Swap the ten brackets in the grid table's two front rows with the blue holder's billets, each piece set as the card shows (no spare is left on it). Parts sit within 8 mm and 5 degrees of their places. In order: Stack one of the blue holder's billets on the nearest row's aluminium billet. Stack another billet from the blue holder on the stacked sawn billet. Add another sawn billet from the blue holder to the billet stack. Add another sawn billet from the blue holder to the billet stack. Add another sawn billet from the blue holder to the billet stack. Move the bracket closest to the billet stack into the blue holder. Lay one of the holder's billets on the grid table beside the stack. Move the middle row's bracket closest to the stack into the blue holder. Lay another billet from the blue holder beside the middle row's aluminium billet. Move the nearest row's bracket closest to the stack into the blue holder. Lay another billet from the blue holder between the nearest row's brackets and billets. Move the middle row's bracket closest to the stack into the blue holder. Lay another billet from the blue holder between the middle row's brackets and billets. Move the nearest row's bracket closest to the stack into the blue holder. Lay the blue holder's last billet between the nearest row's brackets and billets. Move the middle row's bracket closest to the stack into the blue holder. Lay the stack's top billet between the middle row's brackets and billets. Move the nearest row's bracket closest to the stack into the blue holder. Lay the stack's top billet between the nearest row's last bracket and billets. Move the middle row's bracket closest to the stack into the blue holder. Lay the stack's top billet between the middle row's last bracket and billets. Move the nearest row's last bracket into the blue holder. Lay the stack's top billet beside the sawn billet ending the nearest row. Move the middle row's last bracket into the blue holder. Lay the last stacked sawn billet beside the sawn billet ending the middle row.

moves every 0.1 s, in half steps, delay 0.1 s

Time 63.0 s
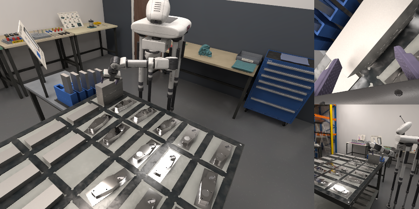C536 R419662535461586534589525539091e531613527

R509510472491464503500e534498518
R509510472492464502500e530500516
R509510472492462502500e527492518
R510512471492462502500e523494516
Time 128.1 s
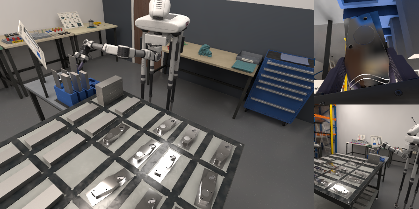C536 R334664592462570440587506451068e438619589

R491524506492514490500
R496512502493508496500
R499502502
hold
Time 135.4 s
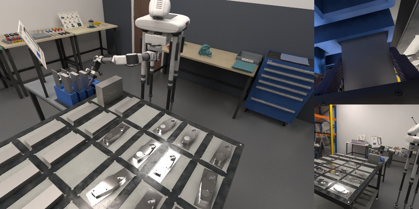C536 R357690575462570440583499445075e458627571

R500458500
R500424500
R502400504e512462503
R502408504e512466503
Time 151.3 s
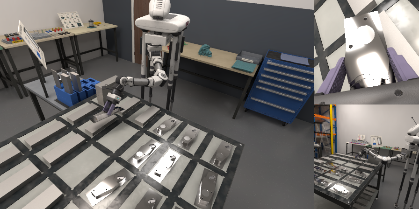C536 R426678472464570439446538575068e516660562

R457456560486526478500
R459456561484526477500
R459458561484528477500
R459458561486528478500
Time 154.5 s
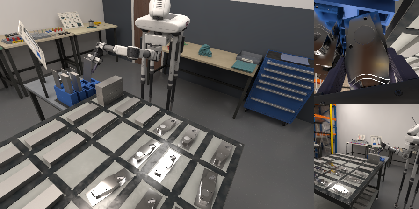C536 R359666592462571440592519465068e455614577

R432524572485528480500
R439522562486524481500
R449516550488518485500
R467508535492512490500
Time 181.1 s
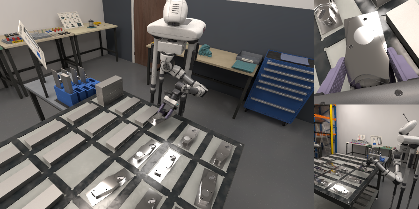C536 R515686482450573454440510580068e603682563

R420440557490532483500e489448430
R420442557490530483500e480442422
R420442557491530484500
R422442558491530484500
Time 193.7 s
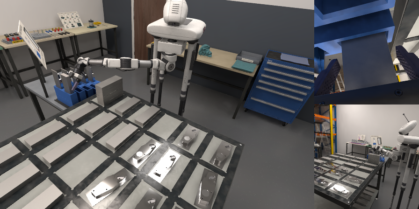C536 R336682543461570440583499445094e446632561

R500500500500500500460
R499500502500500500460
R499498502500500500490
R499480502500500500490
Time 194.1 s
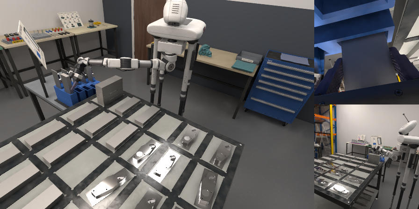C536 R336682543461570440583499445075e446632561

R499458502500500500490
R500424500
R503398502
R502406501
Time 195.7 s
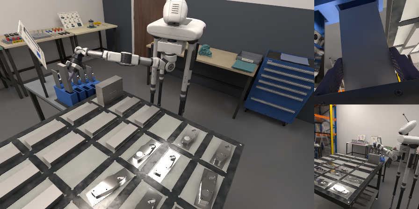C536 R336661543461571441583500445075e447623564

R517486492500494507500
R533482484503488509500
R546478475507482512500
R558478467509476516500
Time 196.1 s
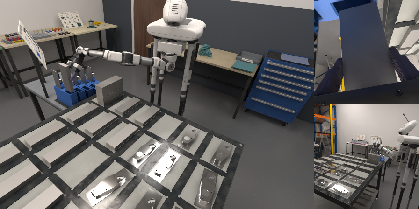C536 R342659540462570440588506452075e452619556

R567478461512472518500
R575480457514470519500
R578482456514468519500
R580488457515468517500e559488438
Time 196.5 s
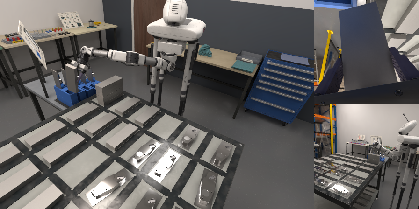C536 R357657531465571439594523474075e464613542

R578492459515470517500
R581494458514470519500e564512434
R581494458514470519500
R581496458517470518500
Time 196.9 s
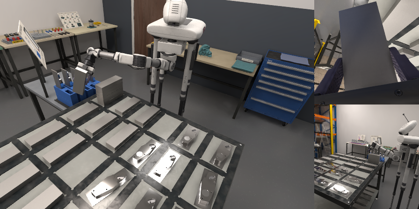C536 R374657522469574440593538498075e478614528

R582498461517470518500
R582500464515470520500
R584504465515472520500
R584506465515472520500
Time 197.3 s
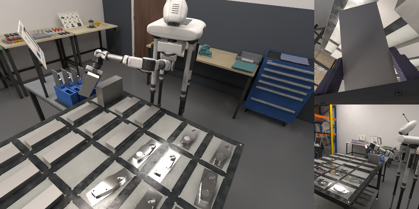C536 R392659513470576443584550523075e494615518

R584508468515472520500
R586510469515472520500e583526467
R585510471515472520500e588530470
R587512472517472521500e591528477
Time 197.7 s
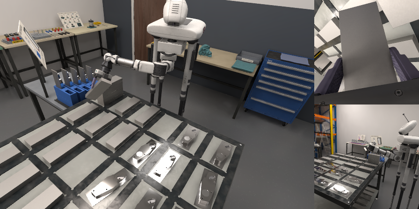C536 R410663506470578446568557545075e513620511

R587514474517472521500
R587514474514474522500e600516491
R586516476514474522500e600516498
R586516476516472523500e600526502
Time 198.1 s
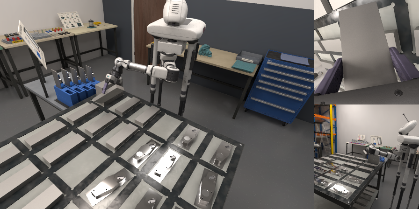C536 R429668500468580449547561564075e535625508

R586516476516472523500
R586516476514474522500
R586516476514474522500
R586516476512472522500
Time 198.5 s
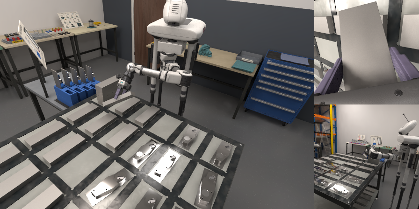C536 R447673495464580451522558578075e557634511

R586516476512472522500
R588518477512472522500
R586516476512472522500
R586518476512472522500
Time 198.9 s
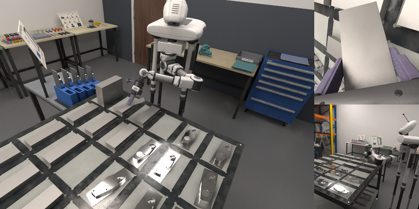C536 R466678490461578450495552585075e578646521

R586518476512472522500
R588518477512472522500
R587516479512472522500
R586516476512472522500
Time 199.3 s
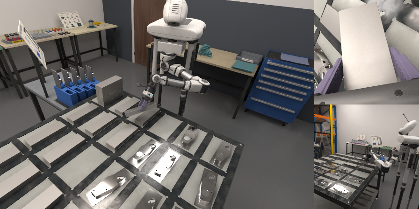C536 R485684484459575449468541586075e595658536

R586518476510470521500
R588518477511470519500
R588518477511472519500
R589516476510470521500
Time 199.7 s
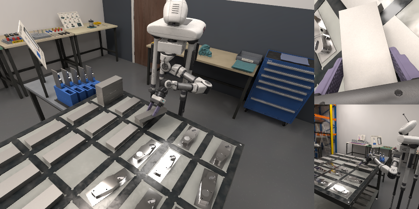C536 R504689479459573446445527579075e604669554

R586518476510470521500
R586518476511470519500
R585518478511470519500
R576514481509474518500
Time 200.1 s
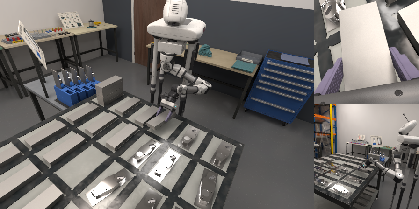C536 R523695474460572443425510565075e608677568

R561510485507480514500
R543504490506486509500
R525500495504490505500
R513496499
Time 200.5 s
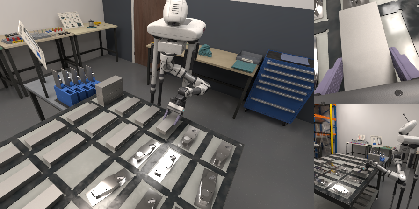C536 R533697471462572442417501556075e608680574

hold
R501492503
hold
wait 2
R499506502
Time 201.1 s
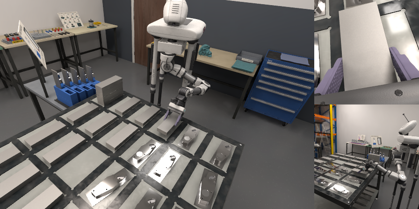C536 R533698471462572442417501556075e608680574

R499520502499500502500
R501526503
R501522503
R503512502
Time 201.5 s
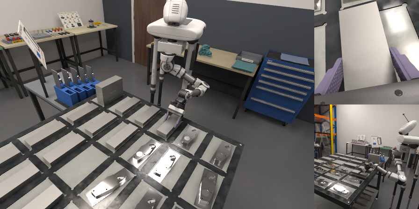C536 R533704471462572442417501556075e607683576

R505504503
R508496503
R508500503499500502513
hold
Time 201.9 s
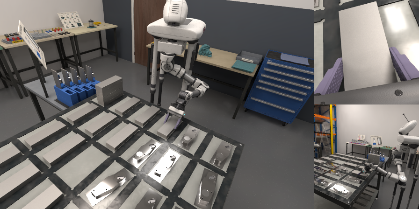C536 R534705471461572442417501556075e607684577

hold
hold
hold
hold
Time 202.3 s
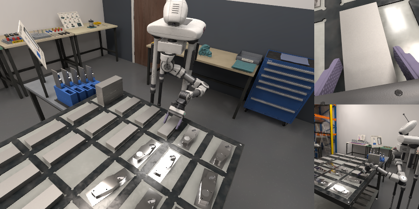C536 R534705472461571441417501556088e607684578

hold
hold
R500500500
R500500500
R500502500
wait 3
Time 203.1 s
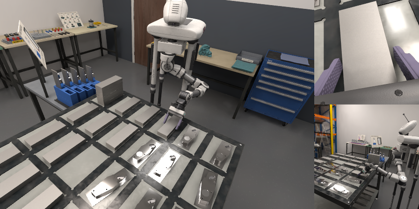C536 R534705472461571442417501556088e607684578

R500490500
R500480500
R498466499
R496456495
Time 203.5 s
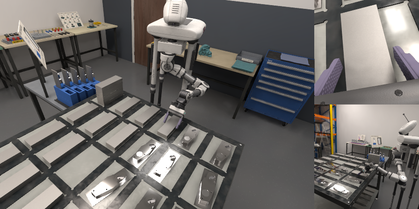C536 R534701472461571442417501556088e608682576

R485462480
R471476461501502498503
R458482440
R447482428500502500500
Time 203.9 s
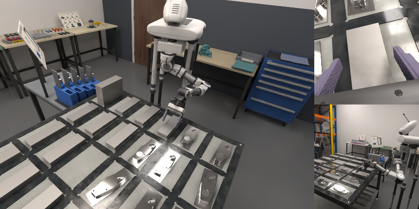C536 R529695463461572442418501557091e606677564

R442482422499504502500
R441484419
R439488418498502499500
R439490418498502499500
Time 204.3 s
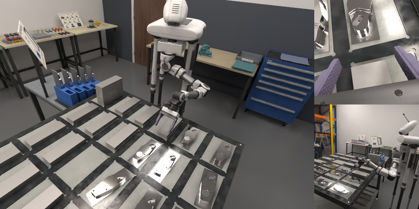C536 R516691446460572443419501558091e597672545

R439490418
R439490418499502502500
R439490418499504502500
R444490421
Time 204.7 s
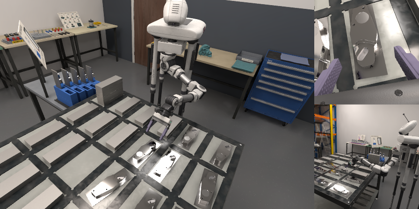C536 R503689428458571444420501560091e583667528

R451492433498502499500
R461494447
R474494463
R485498476
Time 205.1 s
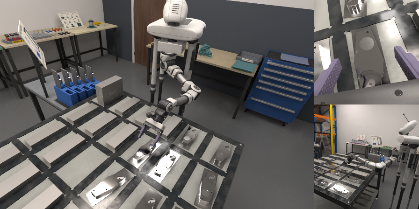C536 R494687416458571444421501561091e572662519

hold
hold
R500500500
hold
R500502500
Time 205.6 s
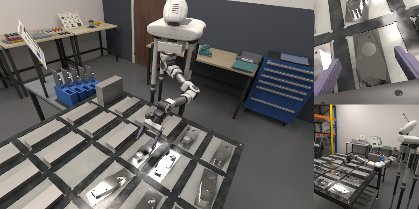C536 R493687415458571444421501561091e571662519

R500518500
R500536500500498500500
R500558500
R500568500
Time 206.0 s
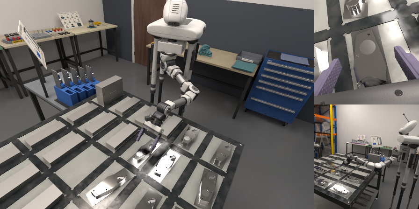C536 R493694415458571443420501560091e570666520

R500562500
R500546500
R500526500
hold
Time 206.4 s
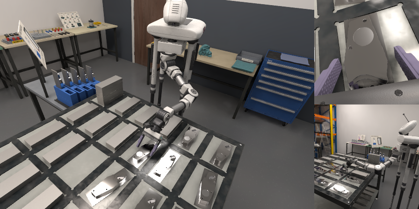C536 R493705415458571443420501560091e570671521

hold
R500498500500500500460
R500498500500500500460
R500500500500500500460
hold
R500500500500500500460
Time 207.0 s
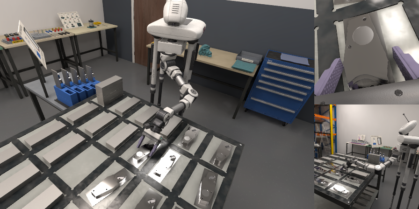C536 R493704414458571443420502560071e570671521

R499500502500500500490
R500498500500500500490
R500484500500500500490
R500468500
R500448500
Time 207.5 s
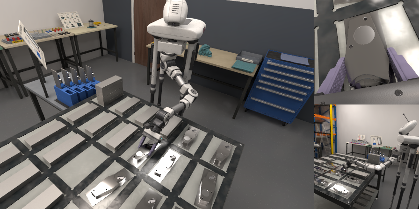C536 R493703414459572444420501560068e570669520

R501442503
R501458503
hold
hold
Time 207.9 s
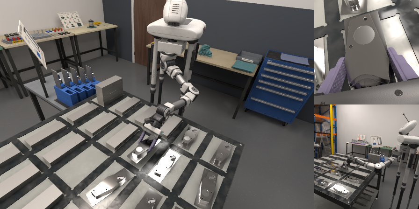C536 R493694415459571444420502560068e570666520

R495494504498502499500
R487490513495506497500
R474486524493512493500
R462482535489516488500
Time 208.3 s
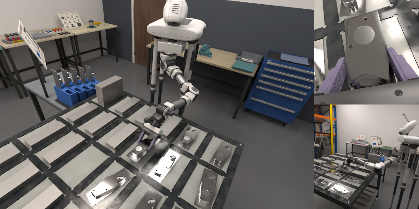C536 R491694416458571443422504563068e571665520

R448476545487520484500
R438474552486524481500
R436472556485528480500
R436474556483528479500
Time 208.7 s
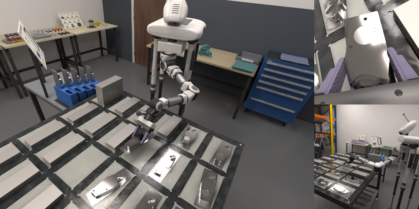C536 R479690426459572444435520573068e570661518

R436476556483526479500
R433474556485526480500
R435476557485526480500
R436474556483528479500
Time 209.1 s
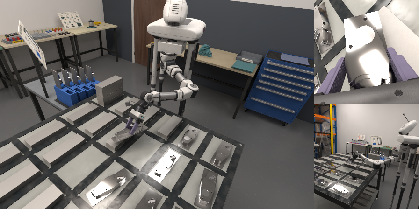C536 R465685438459572444456538581068e565654515

R435474557485528480500
R435476557486526478500
R435478557483526479500
R436478556483526479500
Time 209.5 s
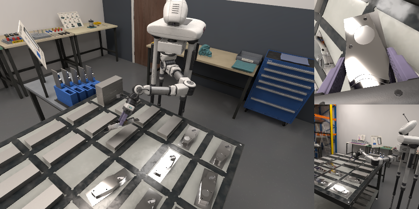C536 R450680449460572444480553582068e557646511

R436478556485526480500
R436476556485526480500
R435476557483528479500
R436476558483528479500
